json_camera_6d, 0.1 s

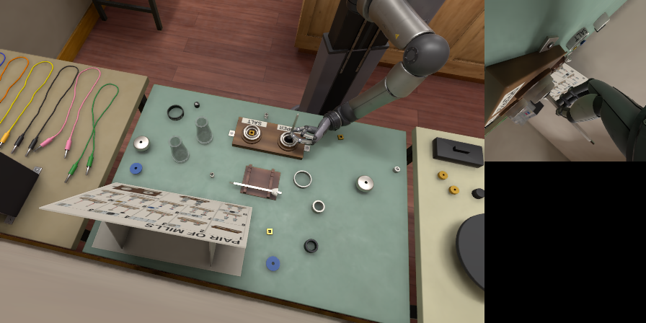R 166 -93 933, -98 -14 12, -17 91 -37, 0, tips 9 33 104, 19 46 105, 5 45 106, -8 34 48. Base. Camera 897, 2 -41 -91
{"arm": {"position": [0.166, -0.093, 0.933], "rotation": [0.058, 0.381, 0.923, -0.171, 0.914, -0.367], "gripper": 0.000, "thumb": [0.009, 0.033, 0.104], "index": [0.019, 0.046, 0.105], "middle": [0.005, 0.045, 0.106], "ring": [-0.008, 0.034, 0.048]}, "base": [0.000, 0.000, 0.000]}

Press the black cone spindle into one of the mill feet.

{"arm": {"position": [0.166, -0.088, 0.945], "rotation": [0.071, 0.373, 0.925, -0.171, 0.918, -0.357], "gripper": 0.000, "thumb": [0.020, 0.073, 0.077], "index": [0.015, 0.025, 0.093], "middle": [0.004, 0.024, 0.092], "ring": [-0.008, 0.035, 0.048]}, "base": [0.000, 0.000, 0.000]}
